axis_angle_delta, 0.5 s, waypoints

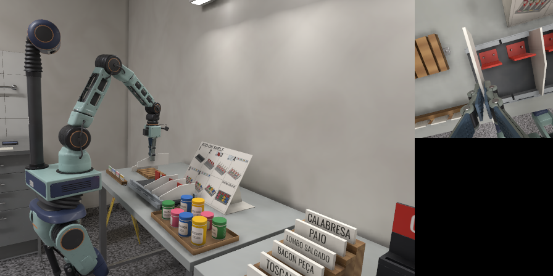R 473 40 1029, 0 1 -100, -21 -98 -1, 4. Base. Camera -477 -1231 1382, 74 66 -14, 67 -74 5

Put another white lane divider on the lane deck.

position: -3.6 -6.2 -3.9; rotation: -0.64 0.77 -0.02 0.5; gripper: 0.0
base: 0.0 0.0 0.0
